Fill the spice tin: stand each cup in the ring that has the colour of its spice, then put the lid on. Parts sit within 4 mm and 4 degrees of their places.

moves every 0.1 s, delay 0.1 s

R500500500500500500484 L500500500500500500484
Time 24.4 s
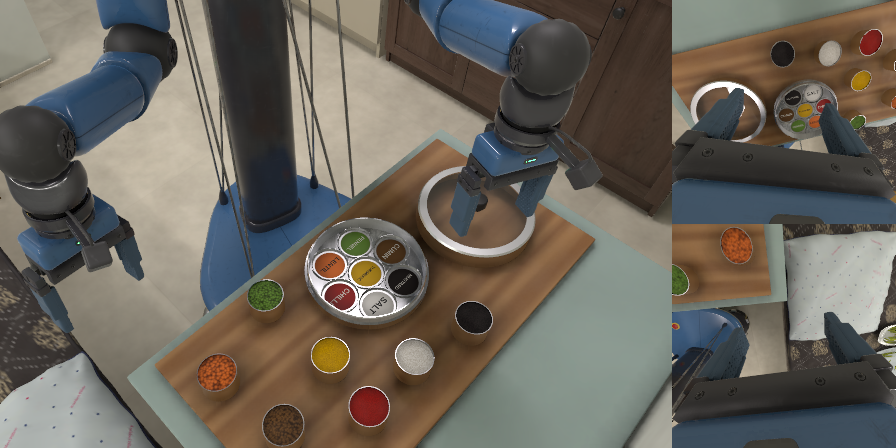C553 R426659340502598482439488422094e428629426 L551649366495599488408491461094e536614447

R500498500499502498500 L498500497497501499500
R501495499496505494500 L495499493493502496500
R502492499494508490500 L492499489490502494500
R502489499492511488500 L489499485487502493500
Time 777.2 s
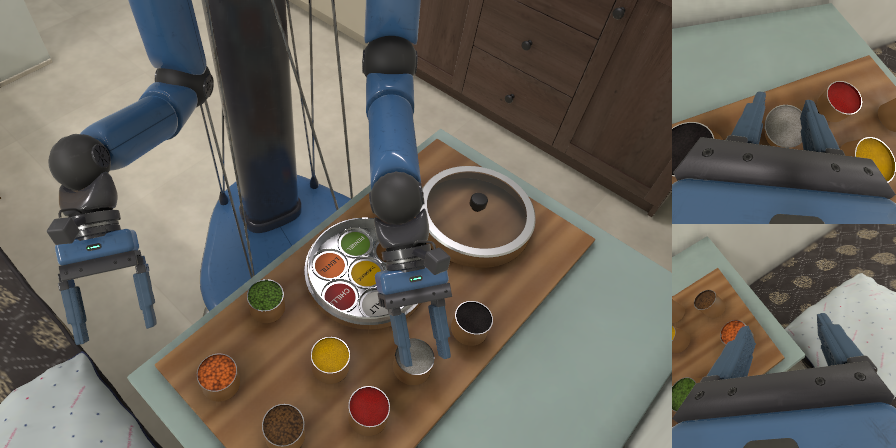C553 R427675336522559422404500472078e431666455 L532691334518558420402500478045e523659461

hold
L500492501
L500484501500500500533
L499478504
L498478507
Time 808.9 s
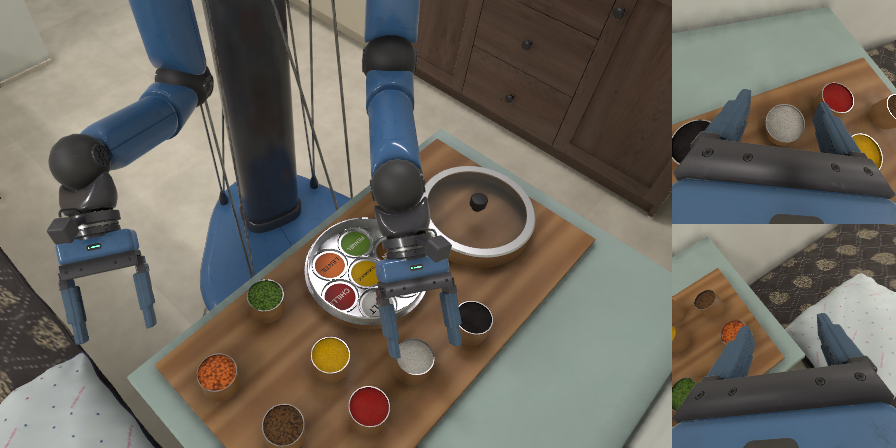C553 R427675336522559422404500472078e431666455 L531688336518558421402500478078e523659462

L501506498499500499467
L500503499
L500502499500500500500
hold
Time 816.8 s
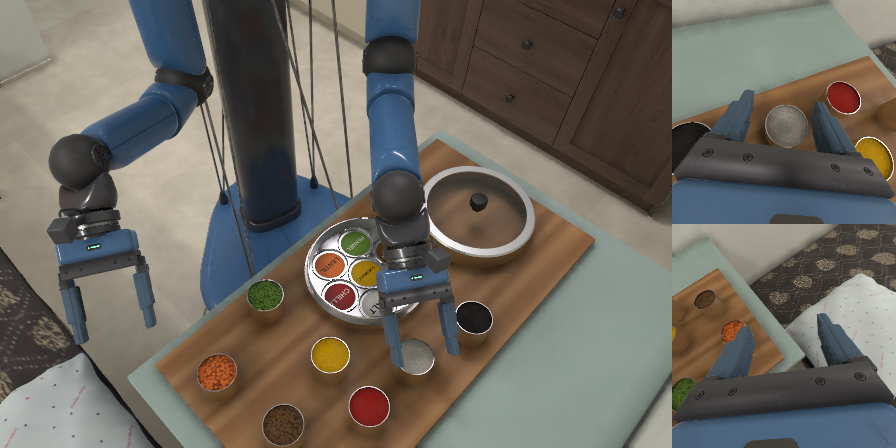C553 R427675336522559422404500472078e431666455 L532691335518558420402500478064e523659461

L500500500
hold
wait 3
L500492500
L500484501500500500533
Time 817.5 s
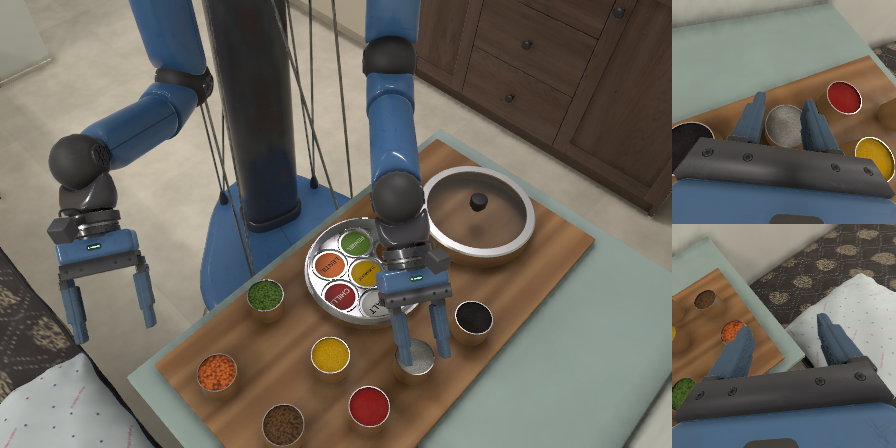C553 R427675336522559422404500472078e431666455 L532691335518558420402500478045e523659461

L499478504
L498478508
L498489508
L499501506
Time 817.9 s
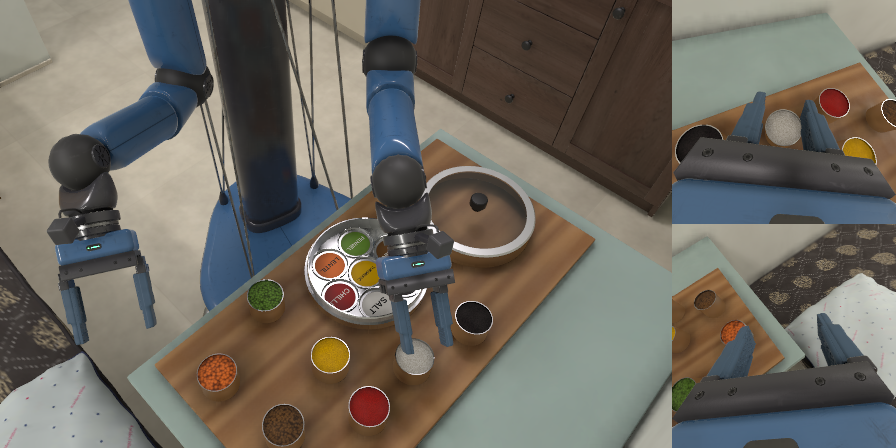C553 R427675336522559422404500472078e431666455 L531683336518558420402500478045e523659462

L500504503
L500502501
hold
hold
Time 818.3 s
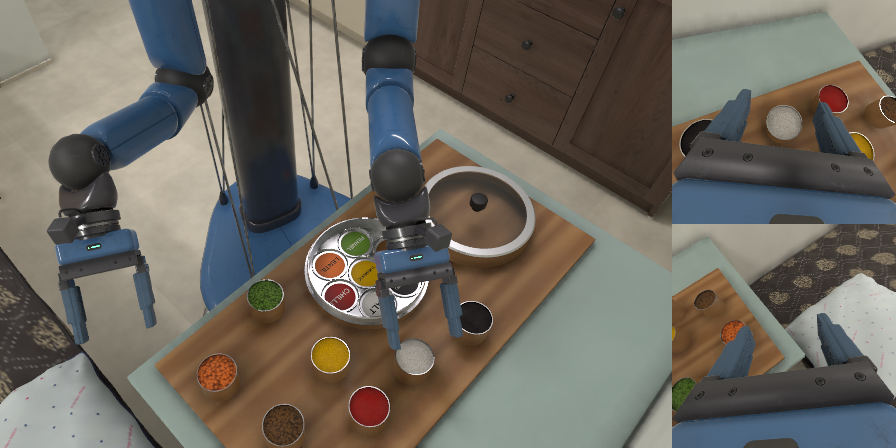C553 R427675336522559422404500472078e431666455 L531683338518558420402500478078e523660464

hold
hold
L500506497
L501513494
L501514493
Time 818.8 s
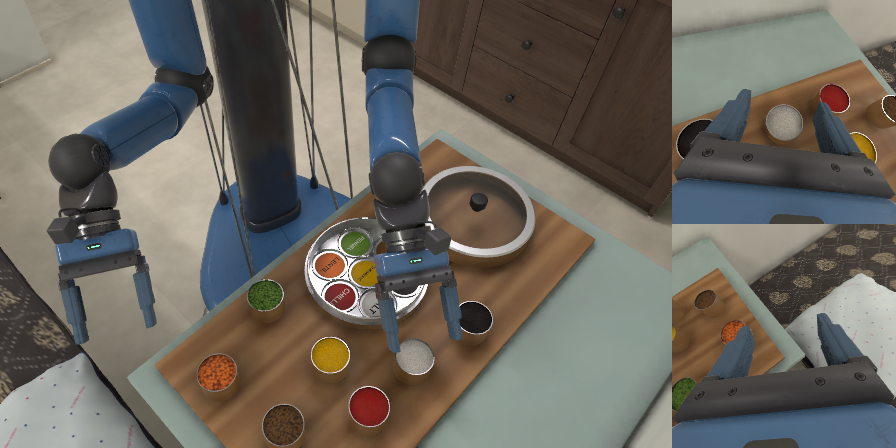C553 R427675336522559422404500472078e431666455 L531685337518558420402500478078e523660464

L501512494
L501509496
L501506498500500500467
L500503499
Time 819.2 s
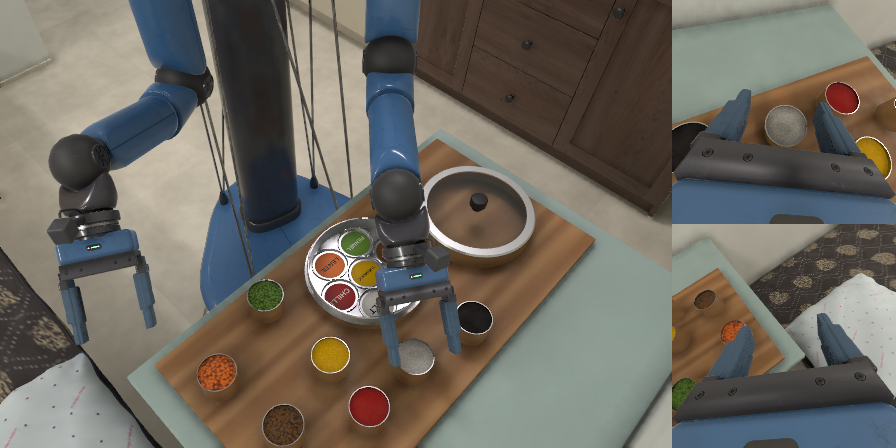C553 R427675336522559422404500472078e431666455 L532690335518558420402500478078e523659461

L500502499
hold
hold
hold
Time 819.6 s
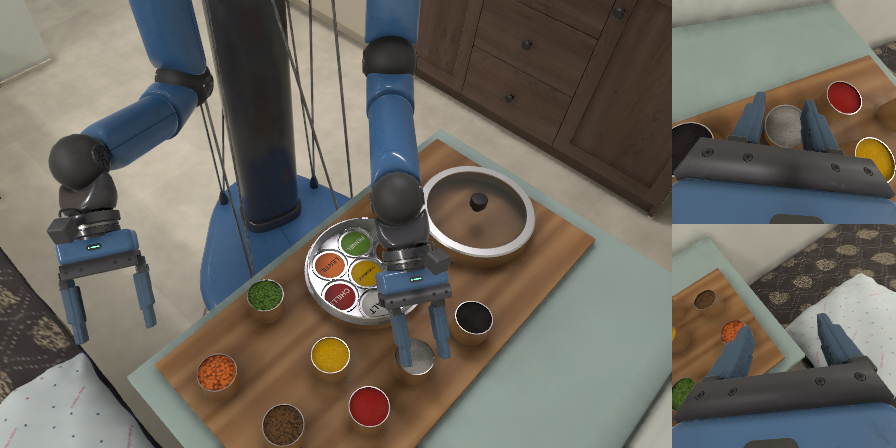C553 R427675336522559422404500472078e431666455 L532691334518558420402500478045e523659461

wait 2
L500492501
L500484501500500500533
L499478504
L499478507
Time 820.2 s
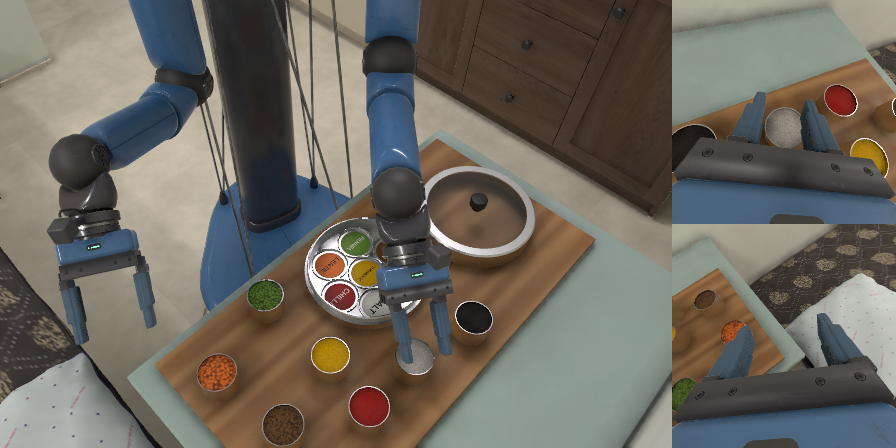C553 R427675336522559422404500472078e431666455 L532688335518558420402500478045e523659461

L498489508
L499501507
L500504504
L500502501
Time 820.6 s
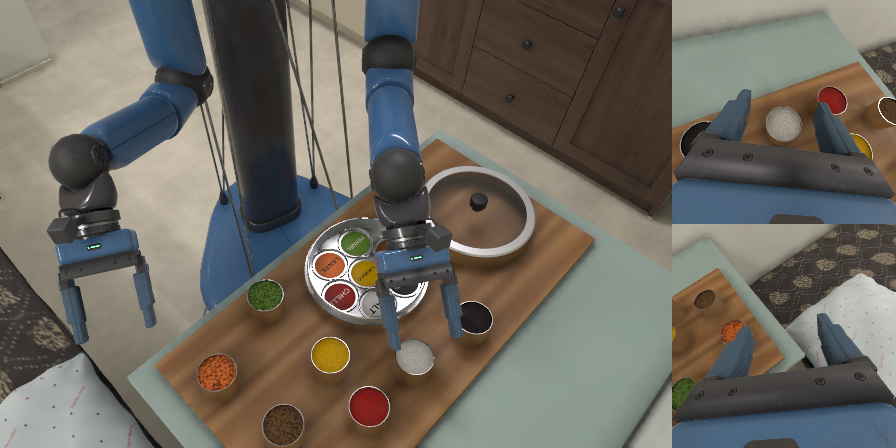C553 R427675336522559422404500472078e431666455 L531683338518558420402500478078e523660463

hold
hold
L501506497
L501513494
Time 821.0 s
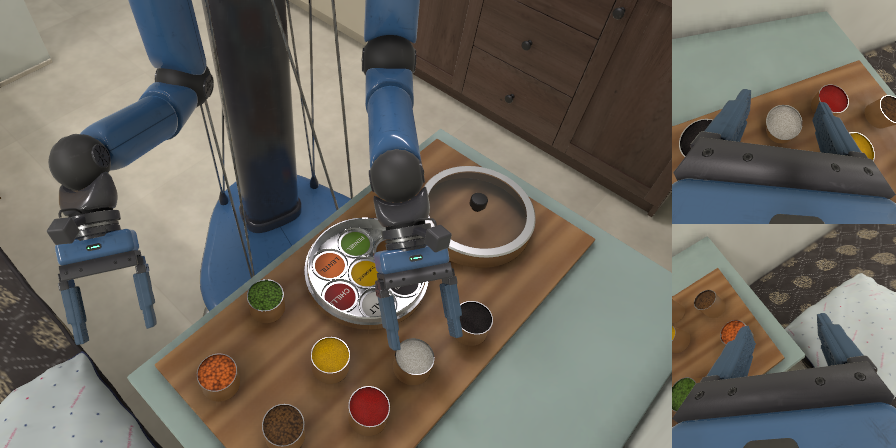C553 R427675336522559422404500472078e431666455 L531683338518558420402500478078e523660464

L501514494
L501512494
L501509496
L501506498500500500467
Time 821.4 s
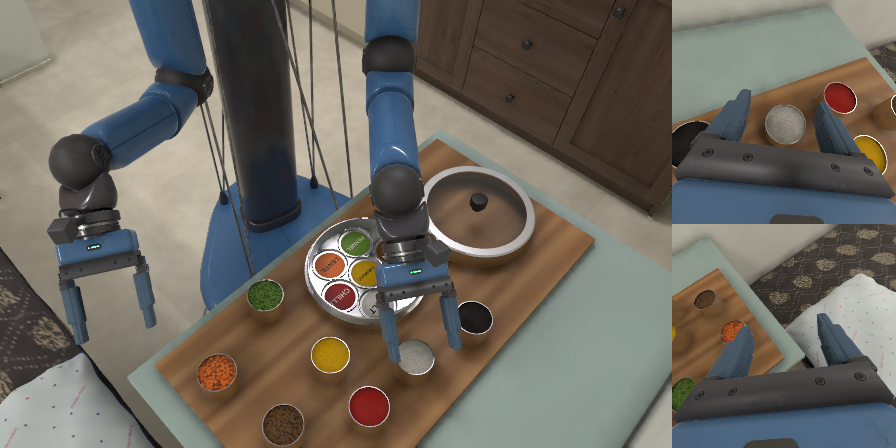C553 R427675336522559422404500472078e431666455 L532689335518558421402500478078e523659462

L500503499
L500502499
hold
hold
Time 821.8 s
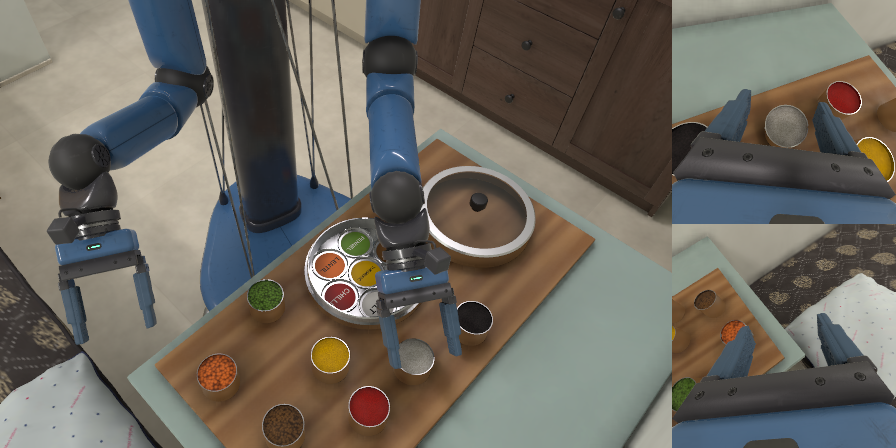C553 R427675336522559422404500472078e431666455 L532691334518558421402500478078e523659461

hold
hold
hold
hold
L500492500
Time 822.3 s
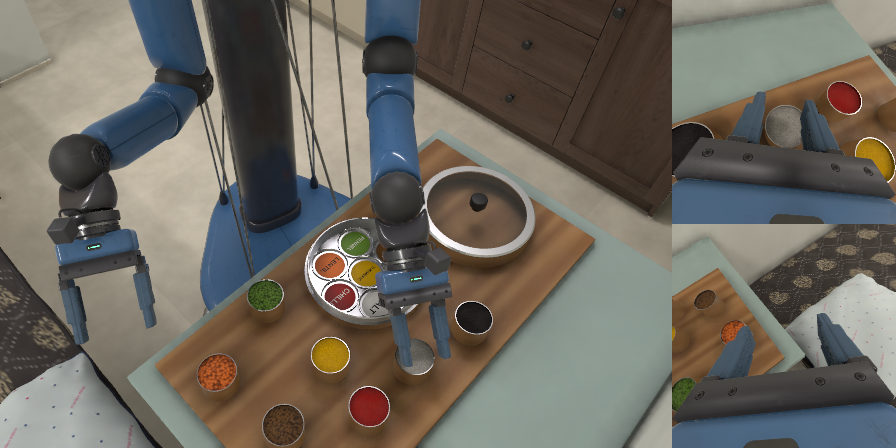C553 R427675336522559422404500472078e431666455 L532691334518558421402500478045e523659461

L500484501500500500533
L499478504
L498478508
L498489508
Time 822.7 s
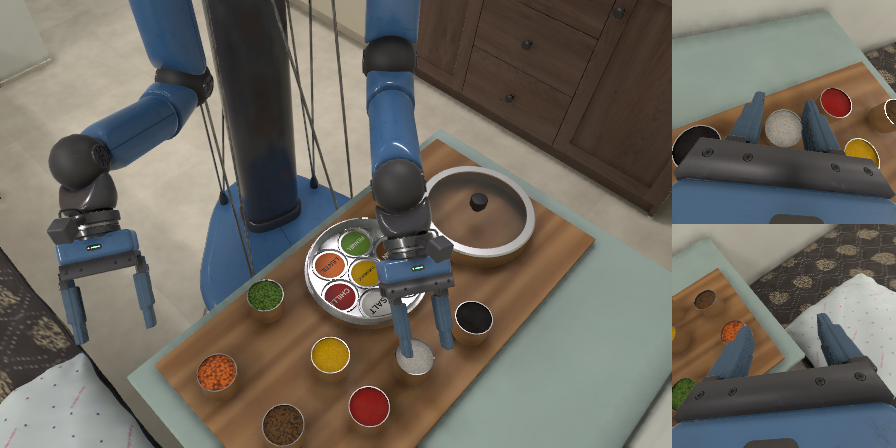C553 R427675336522559422404500472078e431666455 L532684335518558420402500478054e523659461

L499502506
L500504503
hold
hold
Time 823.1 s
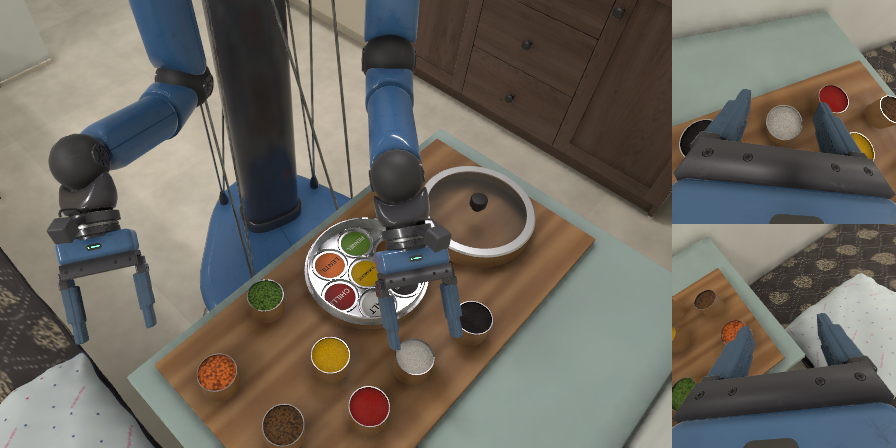C553 R427675336522559422404500472078e431666455 L531683338518558420402500478078e523660464

L501507498
L501513495
L501514494
L501512494
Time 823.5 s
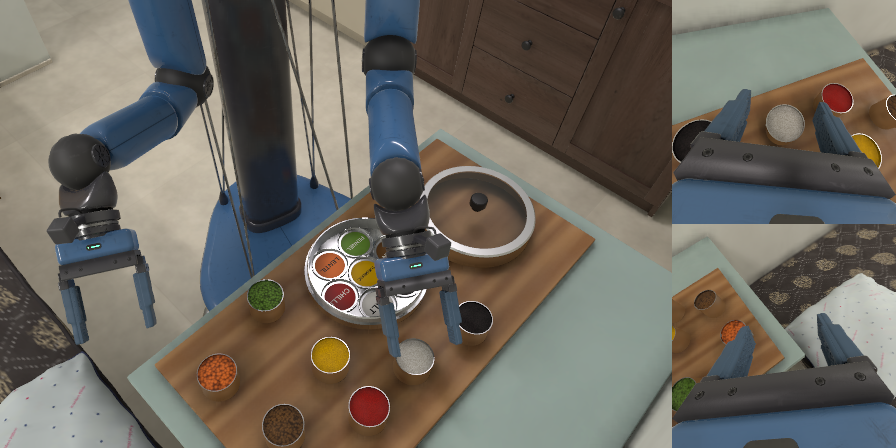C553 R427675336522559422404500472078e431666455 L531687336518558421402500478078e523659463

L501509496
L500506498500500500467
L500503499
L500502499
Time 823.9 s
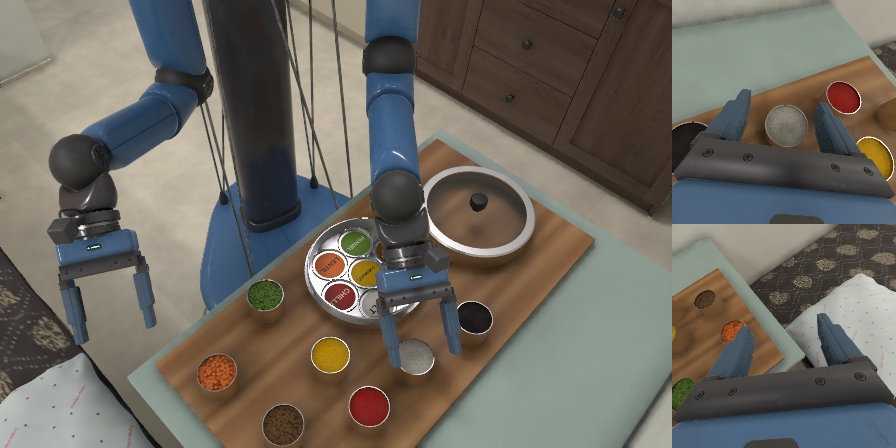C553 R427675336522559422404500472078e431666455 L532691335518558421402500478078e523659461

hold
hold
hold
hold
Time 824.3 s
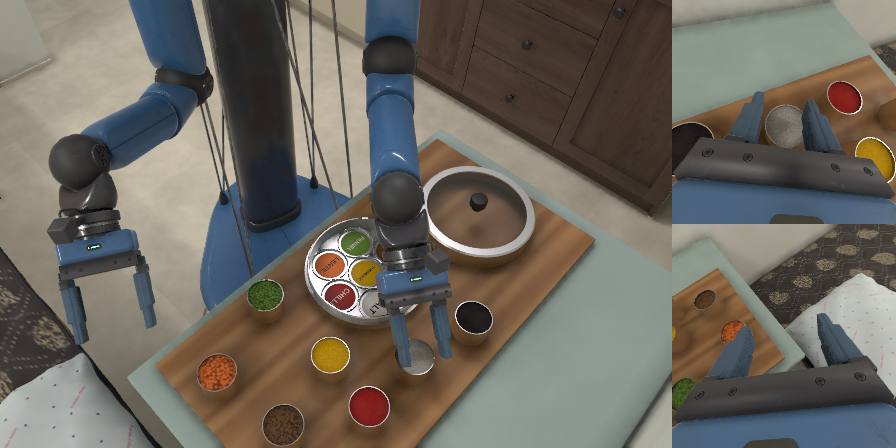C553 R427675336522559422404500472078e431666455 L532691334518558421402500478045e523659461

hold
hold
L500492501
L500484501500500500533
L499479504
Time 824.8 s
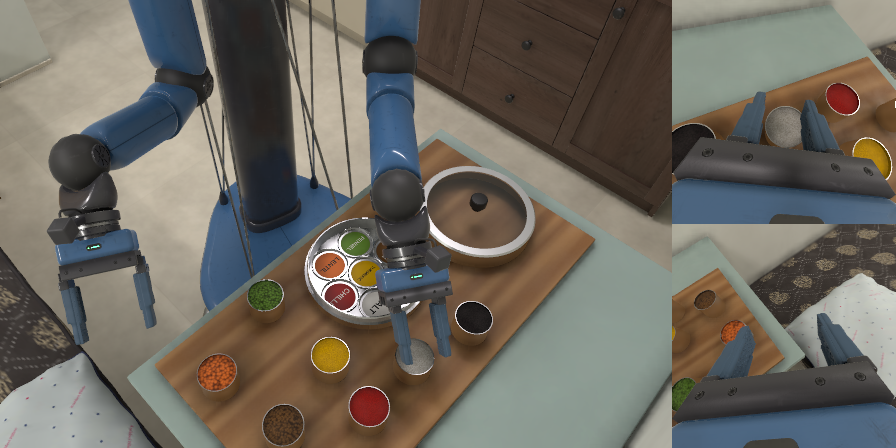C553 R427675336522559422404500472078e431666455 L532689335518558421402500478045e523659461

L498478507
L498489508
L499501506
L500504503
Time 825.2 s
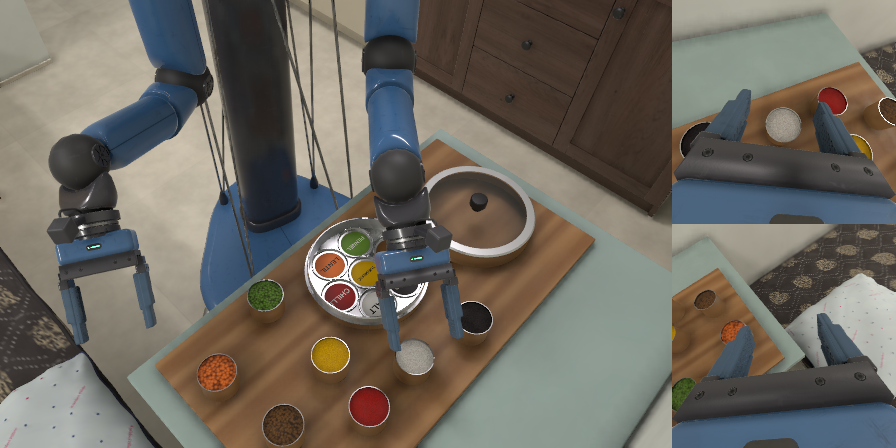C553 R427675336522559422404500472078e431666455 L531683337518558421402500478078e523659463

hold
hold
hold
L500506498
L501512495
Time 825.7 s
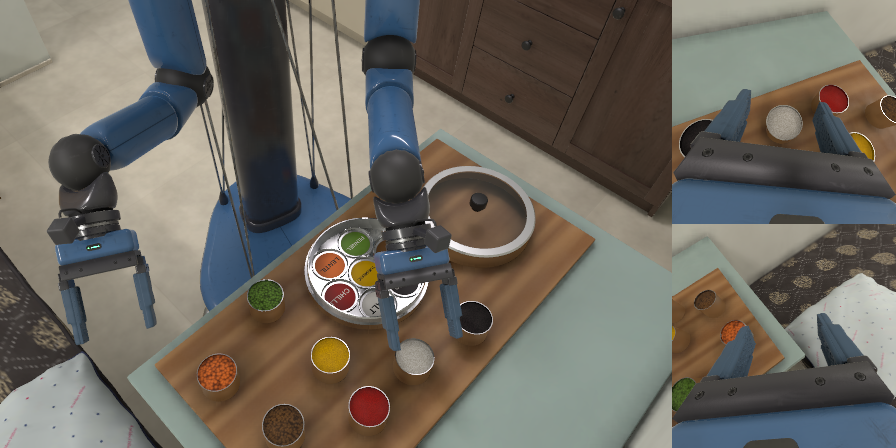C553 R427675336522559422404500472078e431666455 L531683338518558421402500478078e523660464

L502514494
L501512494
L500509496
L500506498499500500467
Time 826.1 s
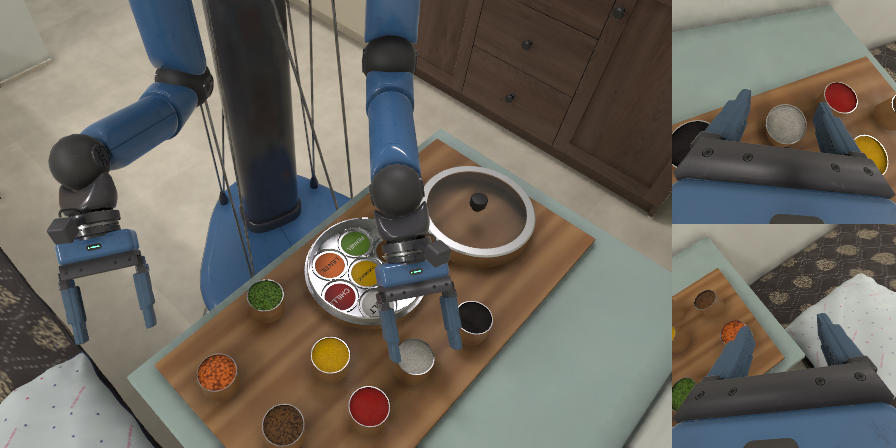C553 R427675336522559422404500472078e431666455 L532689335518558421402500478078e523659462

L500503499
L501502500
hold
L500500500
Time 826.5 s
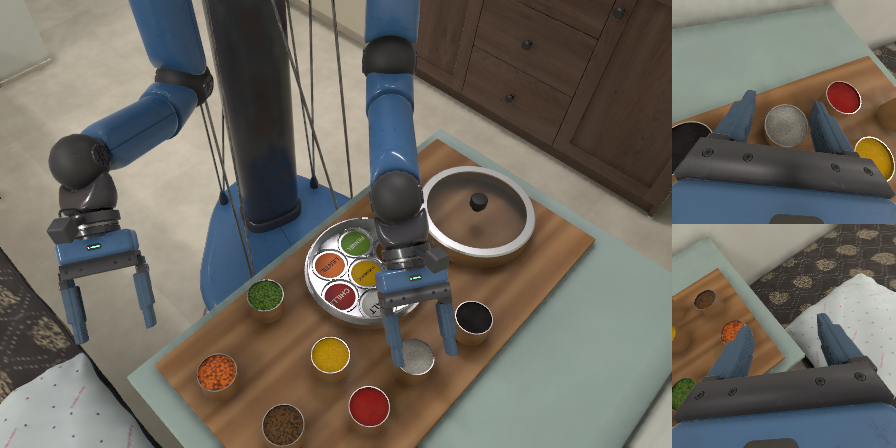C553 R427675336522559422404500472078e431666455 L532691335518557420403500478060e523659461

hold
hold
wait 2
L500492500
L500484501500500500533
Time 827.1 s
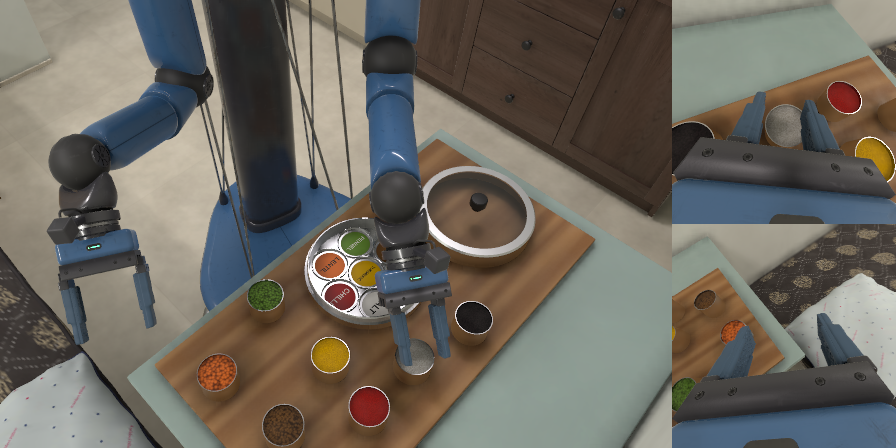C553 R427675336522559422404500472078e431666455 L532691335518557420402500478045e523659461

L499479504
L498478507
L498489507
L499501506
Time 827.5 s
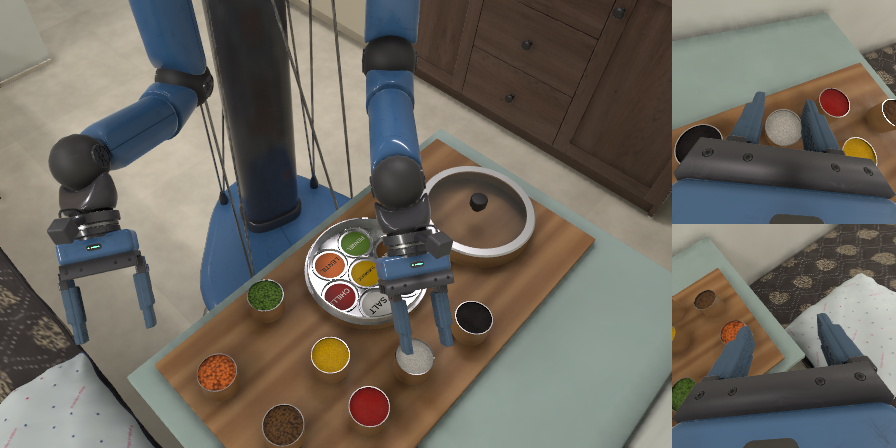C553 R427675336522559422404500472078e431666455 L531683336518557420402500478053e523659462

L500504504
L500502501
hold
hold
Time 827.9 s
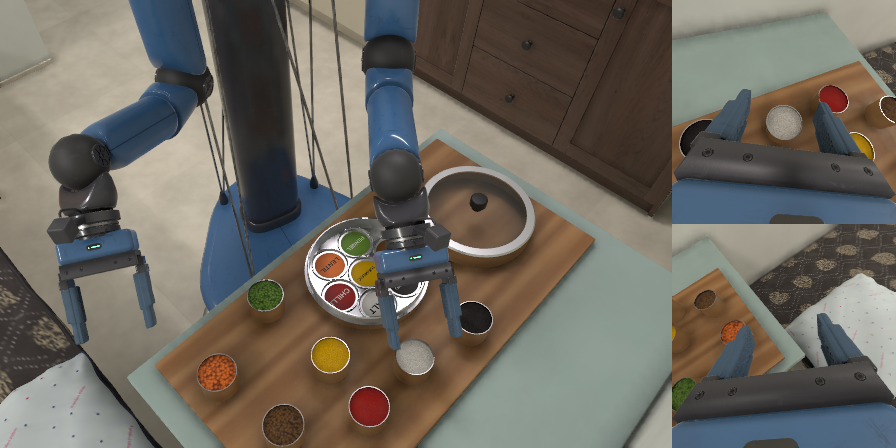C553 R427675336522559422404500472078e431666455 L531683338518557420402500478078e523660464

L501506497
L501512495
L502514494
L501512494
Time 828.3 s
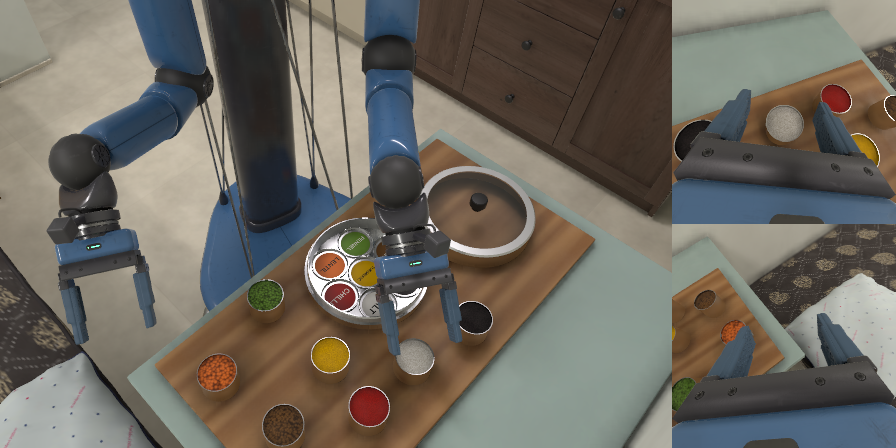C553 R427675336522559422404500472078e431666455 L531686337518557420403500478078e523659463

L501509496
L500506498500500500467
L500503499
L500502499
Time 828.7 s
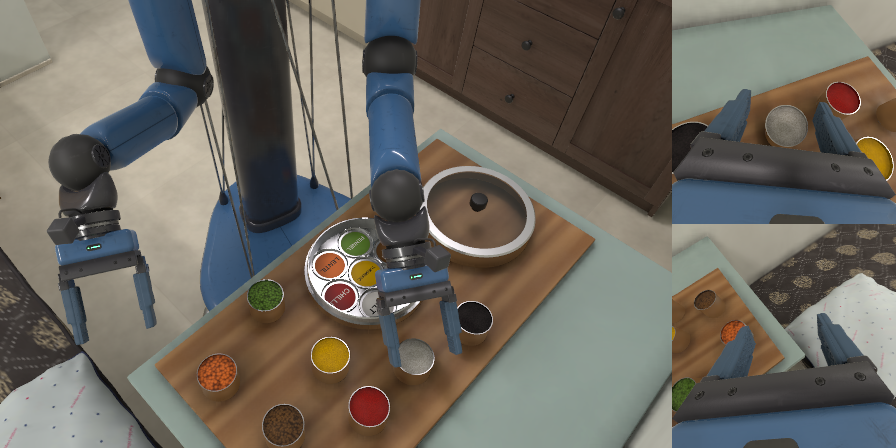C553 R427675336522559422404500472078e431666455 L532690335518557420403500478078e523659462

hold
hold
hold
hold
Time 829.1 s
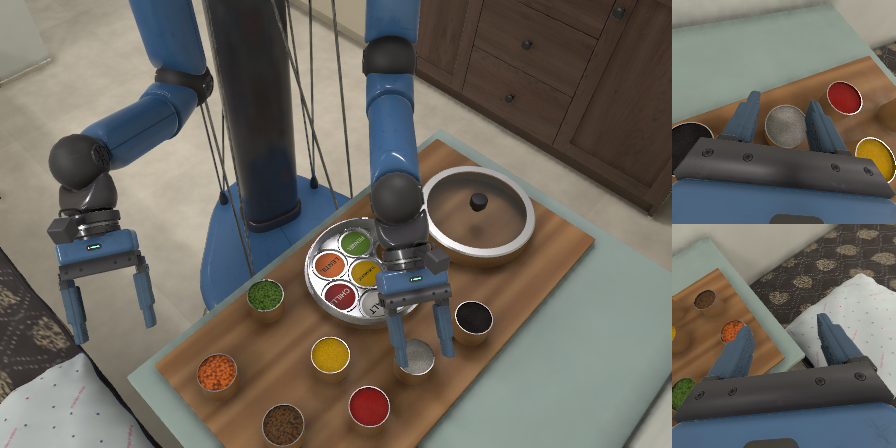C553 R427675336522559422404500472078e431666455 L532691334518557420403500478057e523659461

hold
hold
L500492500
L500484501500500500533
L499478504
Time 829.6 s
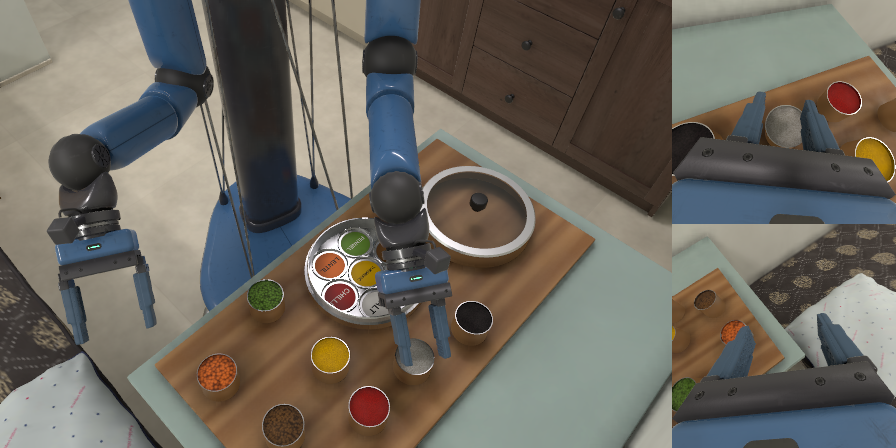C553 R427675336522559422404500472078e431666455 L532690334518557420403500478045e523659461

L498478508
L498489508
L499501506
L500504503
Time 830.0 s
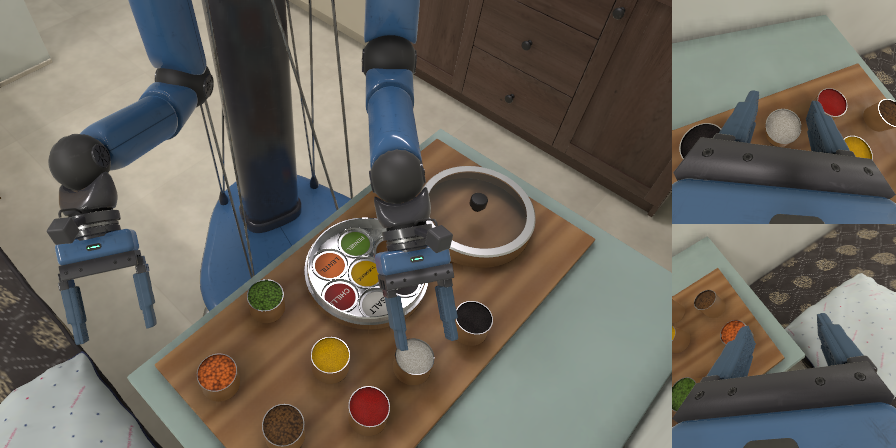C553 R427675336522559422404500472078e431666455 L531682337518557420402500478067e523659463

L500502501
hold
hold
L500506497
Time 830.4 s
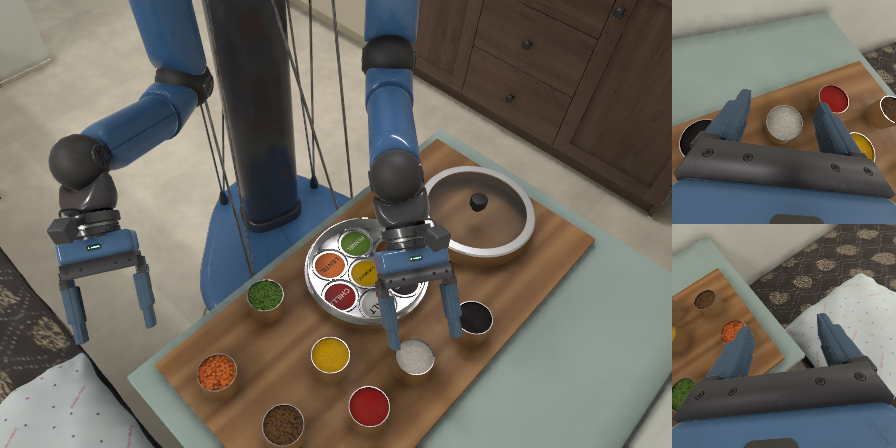C553 R427675336522559422404500472078e431666455 L531683338518557420403500478078e523660464

L501512495
L502514494
L501512494
L501509496
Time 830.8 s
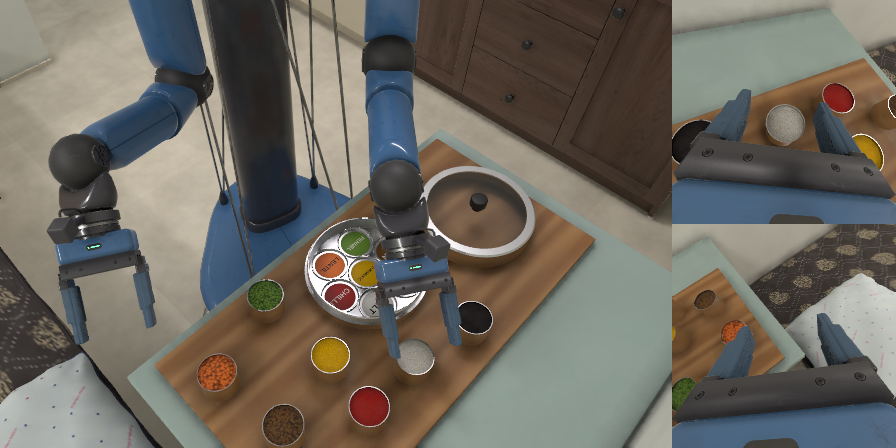C553 R427675336522559422404500472078e431666455 L532688336518557420403500478078e523659463

L500506498500500500467
L500503499
L500501499
hold
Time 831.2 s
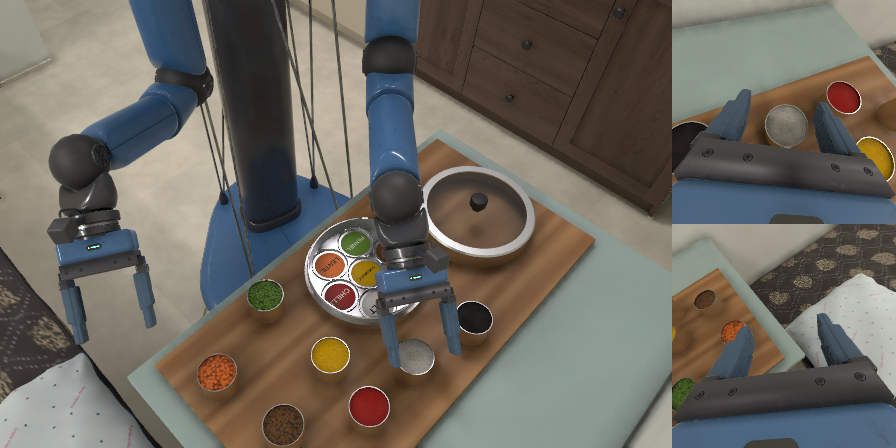C553 R427675336522559422404500472078e431666455 L532691335518558420403500478078e523659461

L500500500
L500500500
hold
hold
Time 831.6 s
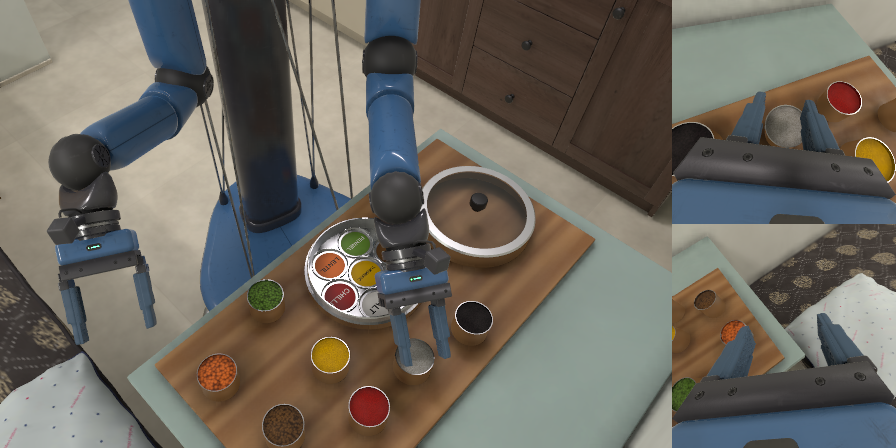C553 R427675336522559422404500472078e431666455 L532691334518558420403500478045e523659461

hold
L500492500
L500484501500500500533
L499478504
L498478508
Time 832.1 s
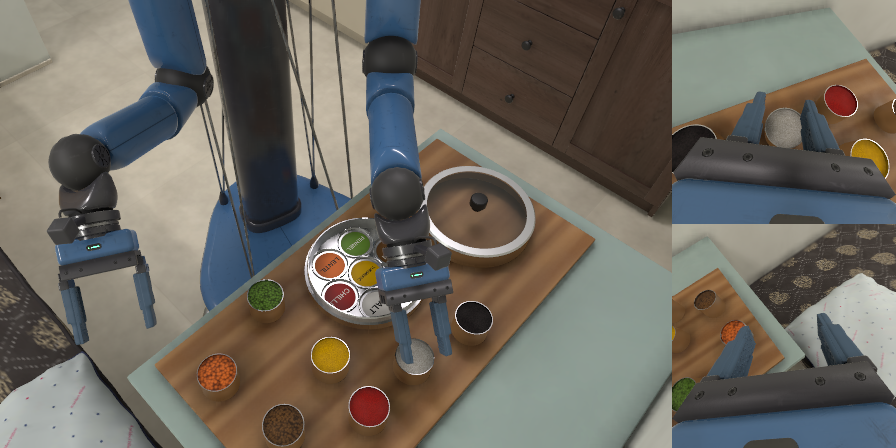C553 R427675336522559422404500472078e431666455 L532687334518557420403500478045e523659461

L498489508
L499501506
L500504503
L500502501
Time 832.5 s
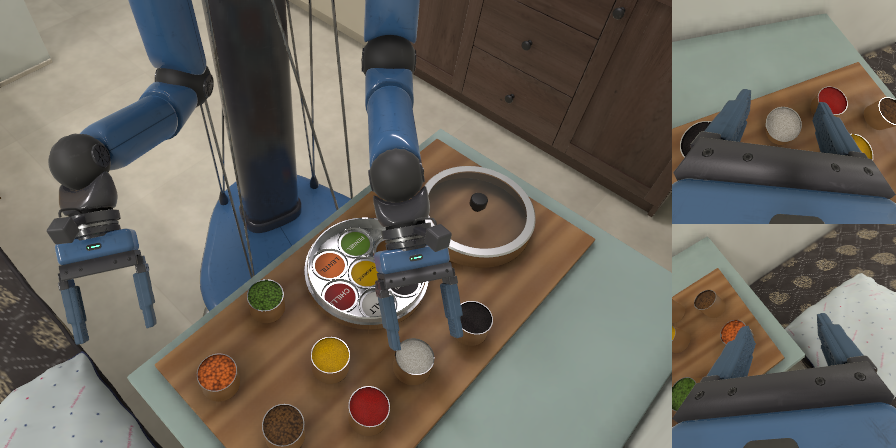C553 R427675336522559422404500472078e431666455 L531683338518558420403500478078e523660463

hold
hold
L501507498
L501513495
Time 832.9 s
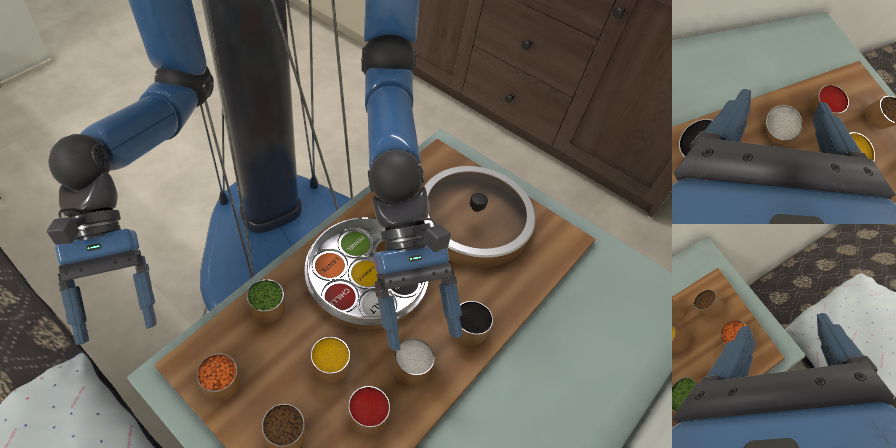C553 R427675336522559422404500472078e431666455 L531683338518557420403500478078e523660464

L501513493
L501512494
L501509496
L501506498500500500467
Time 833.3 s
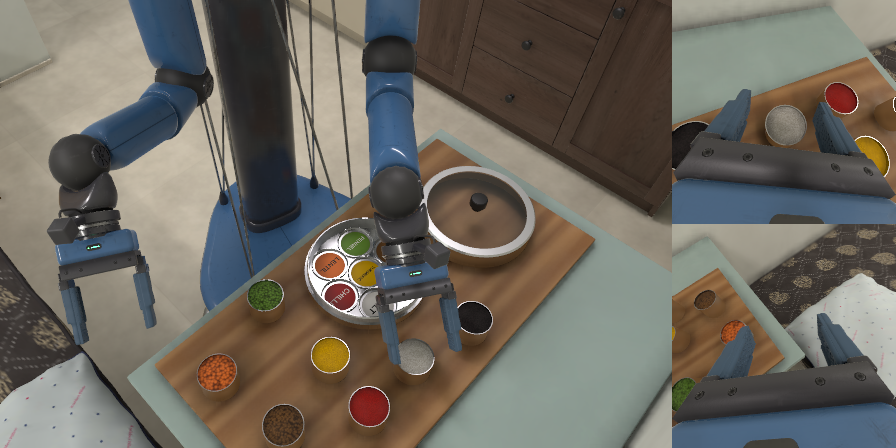C553 R427675336522559422404500472078e431666455 L532690335518558420403500478078e523659462

L501503499
L500502499
hold
hold
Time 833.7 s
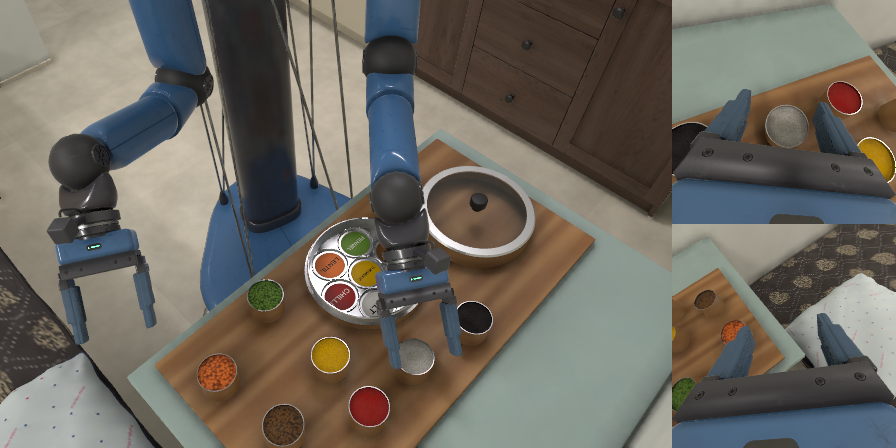C553 R427675336522559422404500472078e431666455 L532691334519558420403500478078e523659461

hold
hold
hold
hold
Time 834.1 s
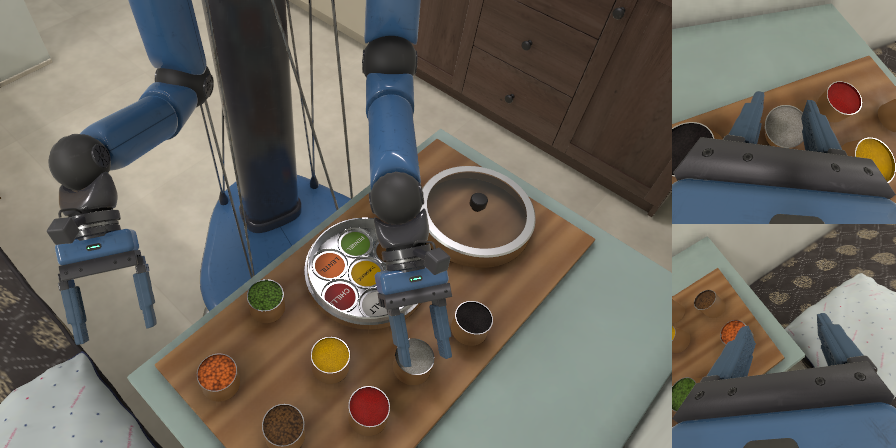C553 R427675336522559422404500472078e431666455 L532691334518558420403500478045e523659461

hold
L500492501
L500484501500500500533
L499479504
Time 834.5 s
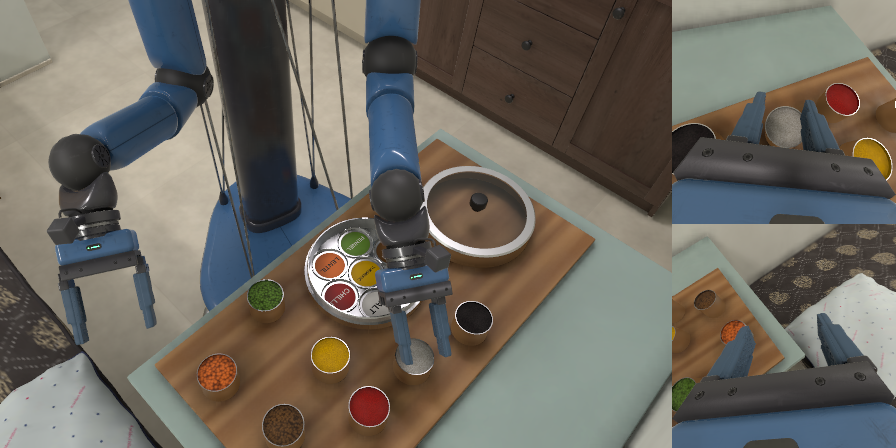C553 R427675336522559422404500472078e431666455 L532688335519557420403501478045e523659461

L498478507
L498489508
L499501506
L500504503
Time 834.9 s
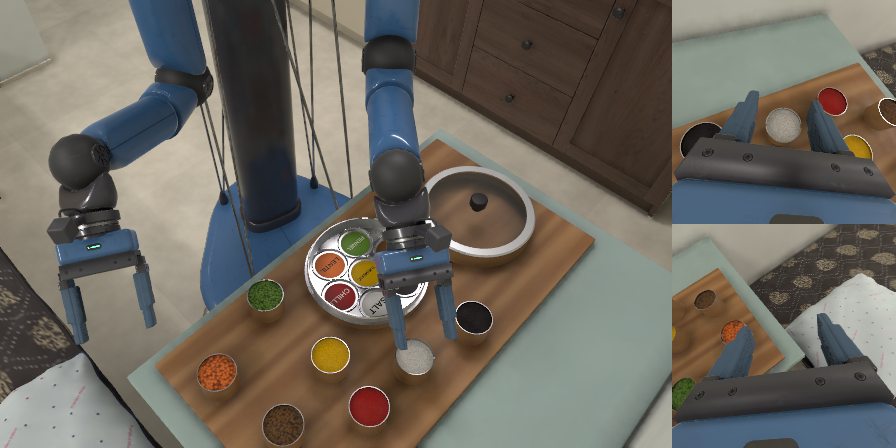C553 R427675336522559422404500472078e431666455 L531682337518558420403500478067e523659463

L500502501
hold
hold
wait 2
L501506497
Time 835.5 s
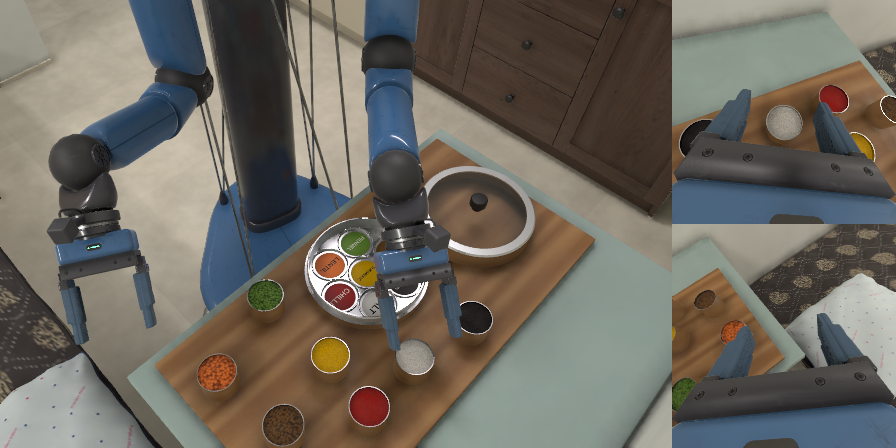C553 R427675336522559422404500472078e431666455 L531683338518558420403500478078e523660464

L502512495
L502514494
L501512494
L500509496
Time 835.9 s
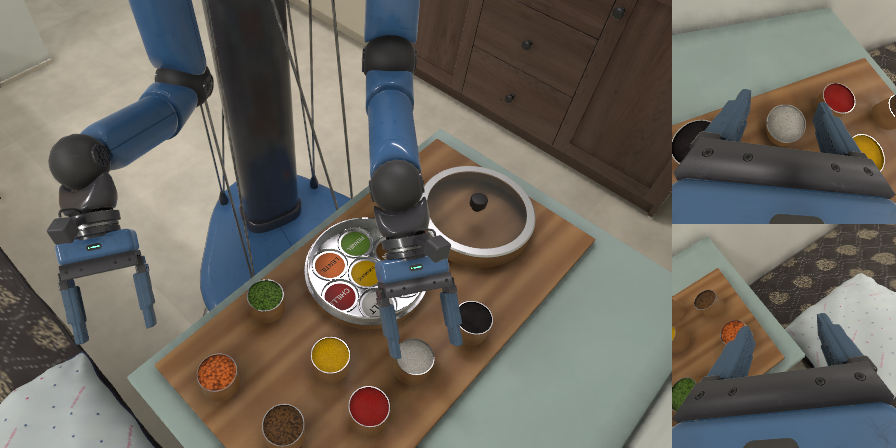C553 R427675336522559422404500472078e431666455 L532688336519558420403501478078e523659463

L500506498500500501467
L500503499
L500502499
hold
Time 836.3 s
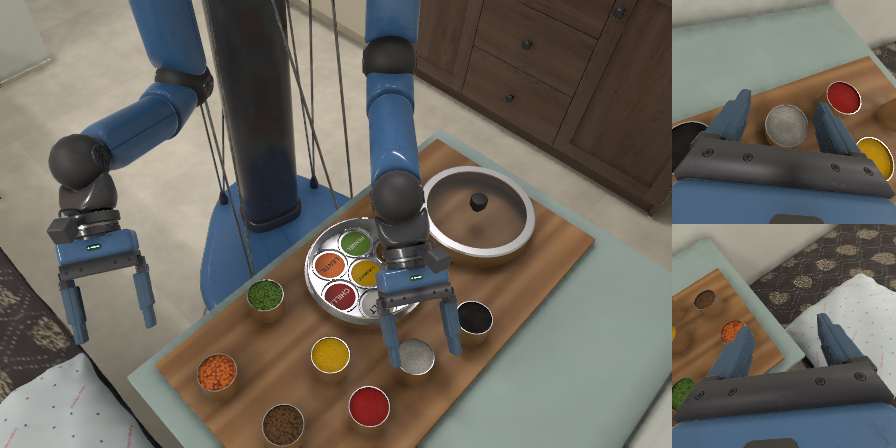C553 R427675336522559422404500472078e431666455 L532691335518558420403500478078e523659461

hold
hold
hold
hold
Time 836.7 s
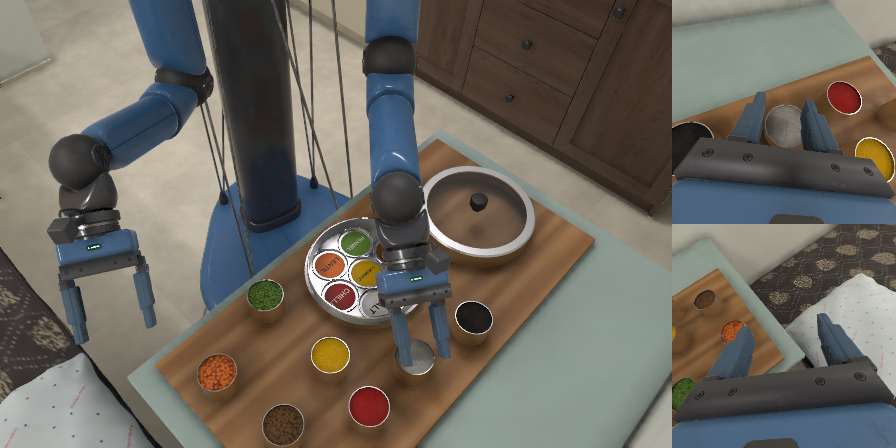C553 R427675336522559422404500472078e431666455 L532691334518558420403500478045e523659461

hold
L500492500
L500484501500500500533
L499478504
L499478508
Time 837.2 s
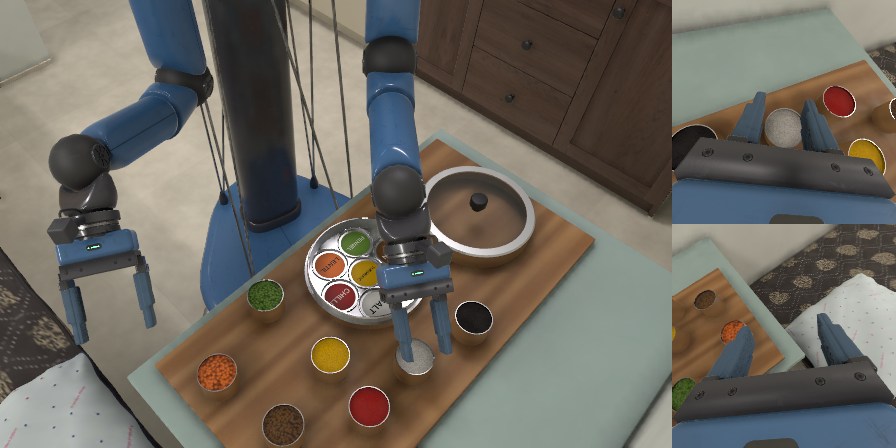C553 R427675336522559422404500472078e431666455 L532686335518558420403500478045e523659461

L498489508
L498501506
L499504503
hold
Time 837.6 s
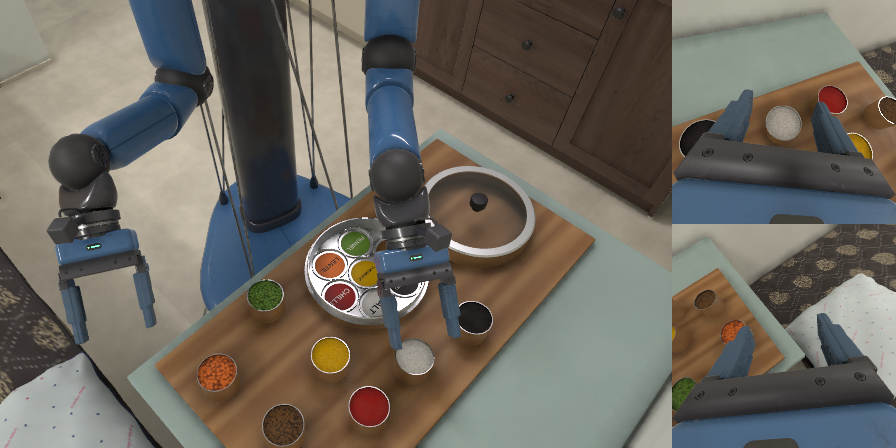C553 R427675336522559422404500472078e431666455 L531683338518558420403500478078e523660463

hold
hold
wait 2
L501506497
L502513495
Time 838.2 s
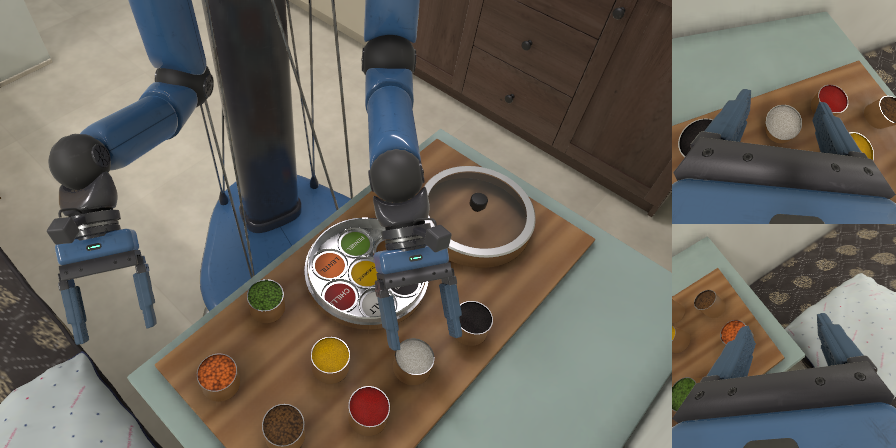C553 R427675336522559422404500472078e431666455 L531683338518558420403500478078e523660464

L502514494
L501512494
L501509496
L501506498500500500467
